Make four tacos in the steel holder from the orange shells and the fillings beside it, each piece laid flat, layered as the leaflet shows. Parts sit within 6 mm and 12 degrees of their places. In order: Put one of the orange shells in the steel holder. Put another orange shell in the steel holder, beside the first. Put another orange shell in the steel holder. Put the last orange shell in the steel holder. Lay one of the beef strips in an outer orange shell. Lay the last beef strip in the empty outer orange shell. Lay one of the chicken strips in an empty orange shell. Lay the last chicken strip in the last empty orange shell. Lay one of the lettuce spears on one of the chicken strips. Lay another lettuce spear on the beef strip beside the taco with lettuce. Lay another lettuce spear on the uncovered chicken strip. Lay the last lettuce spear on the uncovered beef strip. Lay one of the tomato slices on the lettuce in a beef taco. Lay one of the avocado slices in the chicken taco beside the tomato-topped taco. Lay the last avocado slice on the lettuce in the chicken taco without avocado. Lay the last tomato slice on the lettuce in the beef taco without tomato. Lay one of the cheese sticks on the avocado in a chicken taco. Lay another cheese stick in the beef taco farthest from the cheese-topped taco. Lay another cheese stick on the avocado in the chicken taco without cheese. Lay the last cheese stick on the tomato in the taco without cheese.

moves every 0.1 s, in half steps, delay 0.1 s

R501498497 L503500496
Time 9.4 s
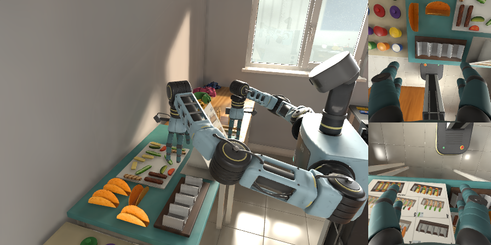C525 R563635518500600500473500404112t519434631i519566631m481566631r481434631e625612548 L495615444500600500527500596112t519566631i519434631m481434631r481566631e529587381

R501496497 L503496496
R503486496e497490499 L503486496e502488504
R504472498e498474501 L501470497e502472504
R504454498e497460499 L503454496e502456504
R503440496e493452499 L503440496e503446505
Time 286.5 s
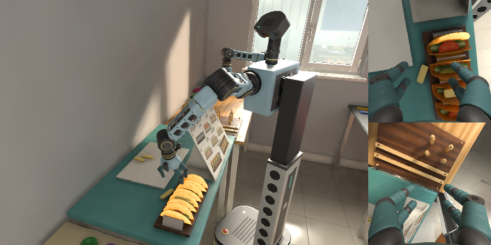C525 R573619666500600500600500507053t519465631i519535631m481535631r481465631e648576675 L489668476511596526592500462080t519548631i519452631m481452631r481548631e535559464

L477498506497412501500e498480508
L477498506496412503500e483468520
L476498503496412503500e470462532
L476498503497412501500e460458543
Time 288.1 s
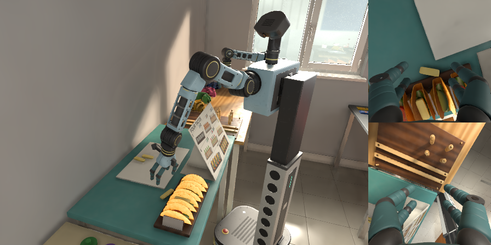C525 R573619666500600500600500507053t519465631i519535631m481535631r481465631e648576675 L477668477482597516565500576080t519548631i519452631m481452631r481548631e520547482

L504520497506500501500
L504540493513502500500e490546479
L505560491519502498500e486566475
L505566491519504498500e484572478
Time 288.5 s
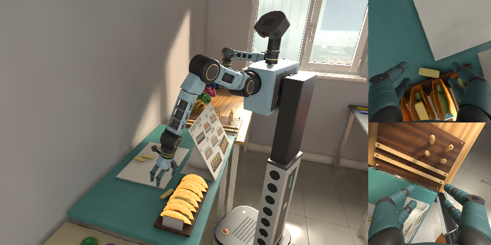C525 R573619667500600500600500507053t519465631i519535631m481535631r481465631e648576675 L477673476482596521566496575080t519548631i519452631m481452631r481548631e519552479

L504568493514502498500e489572478
L504564497e491566482
L504554500504500502500e493554487
L504544500
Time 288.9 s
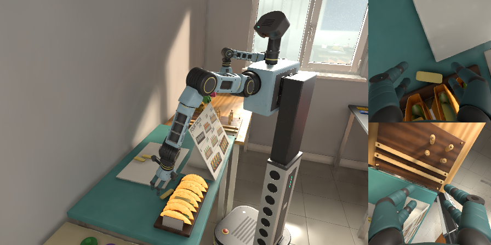C525 R573619666500600500600500507053t519465631i519535631m481535631r481465631e648576675 L478684476484595527566490574080t519548631i519452631m481452631r481548631e517563476

L503534499
L503528499
L503522499
L502514501
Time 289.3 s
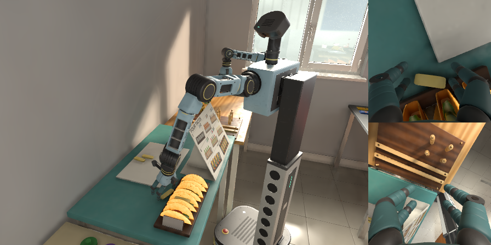C525 R573619666500600500600500507053t519465631i519535631m481535631r481465631e648576675 L478689475483595527566491574080t519548631i519452631m481452631r481548631e517568475

hold
L504504500
L504502500
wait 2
L503500499500500500500t500488500i500512500m500512500r500489500
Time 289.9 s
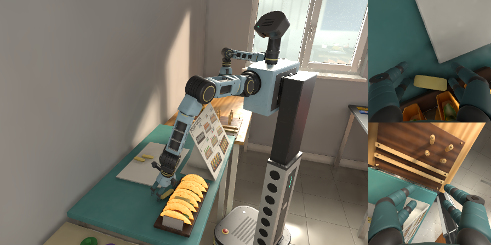C525 R573619667500600500600500507053t519465631i519535631m481535631r481465631e648576675 L477690476483595527566490574080t519548631i519452631m481452631r481548631e516568475

L503500499501498498500
Lt500499500i500505500m500505500r500495500
Lt500501500i500502500m500503500r500498500
Lt500501500
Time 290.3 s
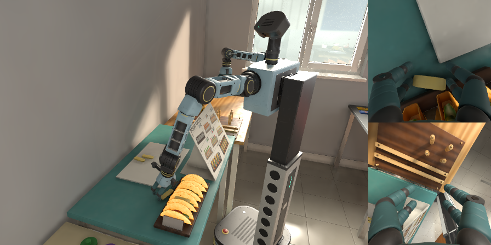C525 R573619666500600500600500507053t519465631i519535631m481535631r481465631e648576675 L477690475483595527566490575063t519540631i519461631m481457631r481542631e516569475

Lt500498500
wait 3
L503484499
L503466499499498502500
L502430501498498504500
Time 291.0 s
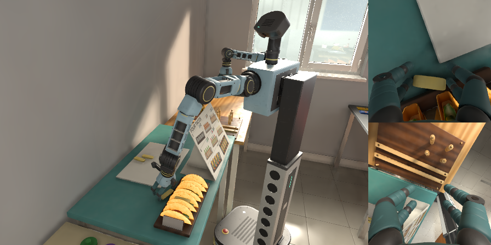C525 R573619666500600500600500507053t519465631i519535631m481535631r481465631e648576675 L477689475483595527565490575062t519539631i519461631m481458631r481542631e516567476

L505400503498500504500m500503500
L512378506500508504500e517390533
L525376508501520507500
L544408516505540512500
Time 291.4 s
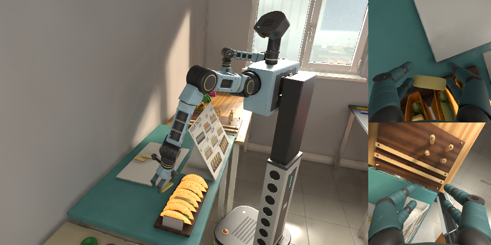C525 R573619666500600500600500507053t519465631i519535631m481535631r481465631e648576675 L478674476482595526566492574062t519539631i519461631m481458631r481542631e519552479

L561448522511560514500
L575482525515574514500
L580500527518580514500
L581504526519582512500
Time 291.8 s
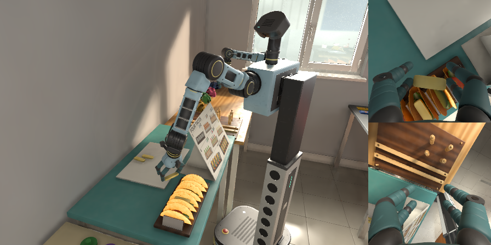C525 R573619667500600500600500507053t519465631i519535631m481535631r481465631e648576675 L487666479484592536586495551062t519539631i519461631m481458631r481542631e525547477

L583506527519582512500
L581506526520584510500
L581508526520584506500
L579508522519580503500
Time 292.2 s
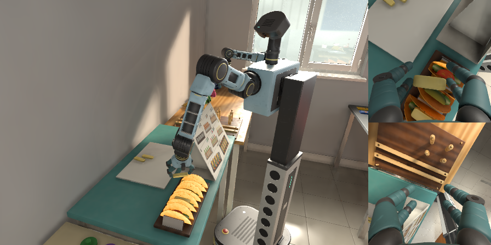C525 R573619666500600500600500507053t519465631i519535631m481535631r481465631e648576675 L499667483497587549600498509062t519539631i519461631m481458631r481542631e526549474

L571506518515572501500
L555506515511556501500
L540504509506540501500
L526502506503524499500
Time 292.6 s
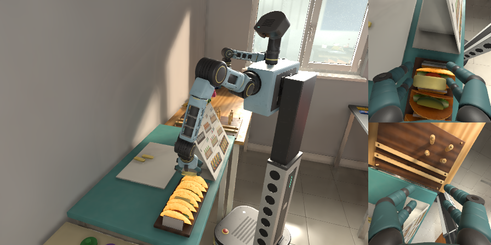C525 R573619666500600500600500507053t519465631i519535631m481535631r481465631e648576675 L510668486515583553596500473062t519539631i519461631m481458631r481542631e525551474

hold
hold
hold
hold
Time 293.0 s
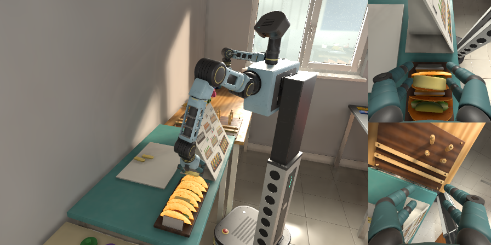C525 R573619666500600500600500507053t519465631i519535631m481535631r481465631e648576675 L512668487519583553594500466062t519539631i519461631m481458631r481542631e525551474

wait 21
L502508501500488500500
L502518501500478500500
L502530501500478500500
L502534501
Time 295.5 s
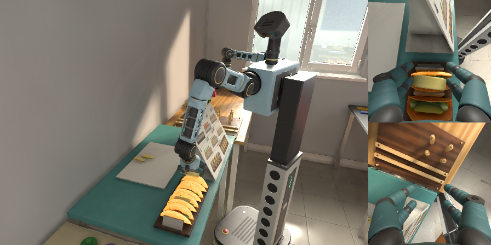C525 R573619666500600500600500507053t519465631i519535631m481535631r481465631e648576675 L512670487516583554596500472062t519539631i519461631m481458631r481542631e524553473

L503536499
L502532501
L503526499
L503520499
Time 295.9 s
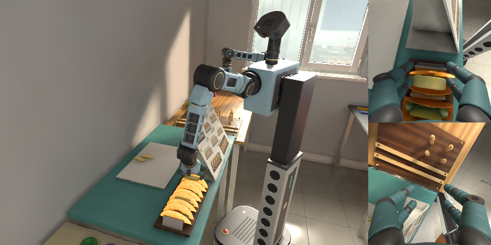C525 R573619666500600500600500507053t519465631i519535631m481535631r481465631e648576675 L511675487514583554597500476062t519539631i519461631m481458631r481542631e523558472

L503514499
L503510499
hold
hold
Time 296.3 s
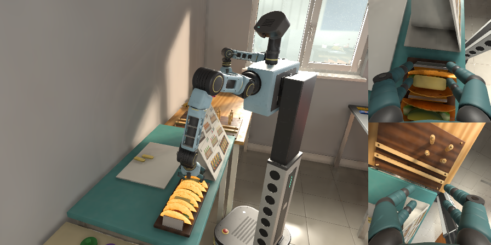C525 R573619666500600500600500507053t519465631i519535631m481535631r481465631e648576675 L511678487514583554597500476062t519539631i519461631m481458631r481542631e523559472

hold
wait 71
Lt500501500i500499500m500502500r500499500
Lt500505500i500495500m500498500r500502500
Lt500508500i500492500m500495500r500505500
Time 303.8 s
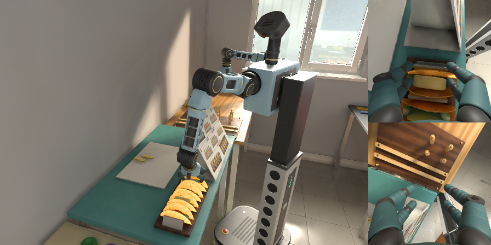C525 R573619666500600500600500507053t519465631i519535631m481535631r481465631e648576675 L511678487514583554597500476062t519540631i519461631m481458631r481542631e523560472

Lt500507500i500492500m500494500r500506500
hold
Lt500502500
L502488501m500499500
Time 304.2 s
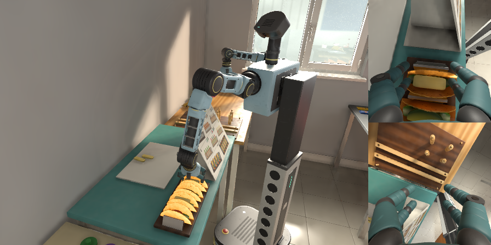C525 R573619666500600500600500507053t519465631i519535631m481535631r481465631e648576675 L511678487514583554597500476078t519547631i519453631m481452631r481548631e523560472

L502472501
L502440501499502502500
L503404499496506503500e532414516
L499380497488522505500e534392535
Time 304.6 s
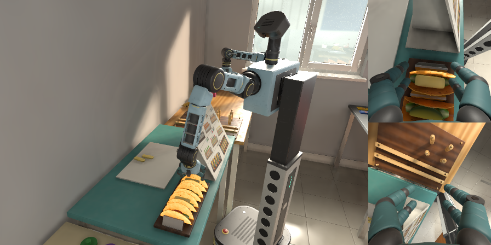C525 R573619666500600500600500507053t519465631i519535631m481535631r481465631e648576675 L511671487514583553597500475079t519548631i519453631m481452631r481548631e525553473

L494374495478542509500
L489382490469560513500
L487394486464570518500
L487412486468568519500
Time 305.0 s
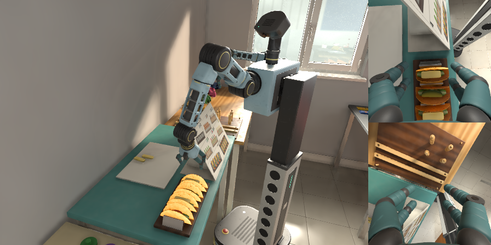C525 R573619666500600500600500507053t519465631i519535631m481535631r481465631e648576675 L510652485519591537587501451079t519548631i519452631m481452631r481548631e530535483

L491430487473558518500
L495442488480548517500e553454520
L498450490484544514500e601482448
L496454491487544516500e646526381
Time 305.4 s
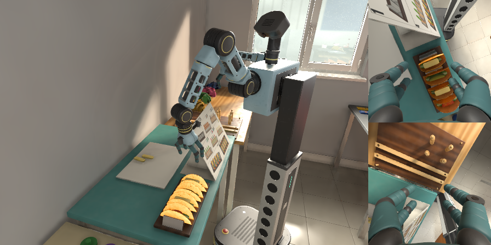C525 R573619667500600500600500507053t519465631i519535631m481535631r481465631e648576675 L508642484519596519569500428079t519548631i519452631m481452631r481548631e537525488

L492458485486544518500e668578343
L488460480486546520500e667636336
L483466476485550521500e639670360
L475472474486560522500e603672395
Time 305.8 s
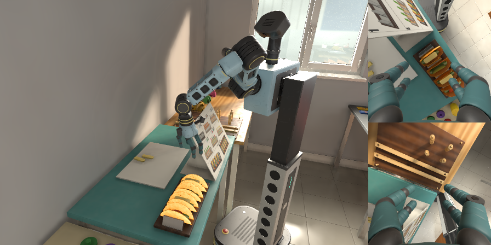C525 R573619666500600500600500507053t519465631i519535631m481535631r481465631e648576675 L507636481513599509549502413079t519548631i519452631m481452631r481548631e563540464

L472484472490572520500e559648433
L469500473493582514500e519600463
L469518473496586507500e490564479
L466532474497588501500e466538487
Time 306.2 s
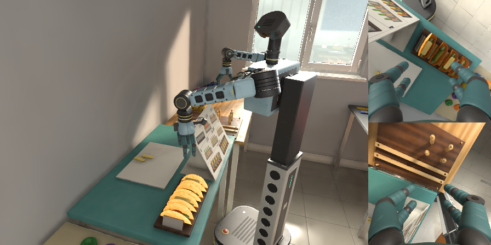C525 R573619667500600500600500507053t519465631i519535631m481535631r481465631e648576675 L502635477505600501510501401079t519548631i519452631m481452631r481548631e570559456

L466542474497588496500e453528492
L462548474497590496500
L461550476498590495500
L461552476497590496500
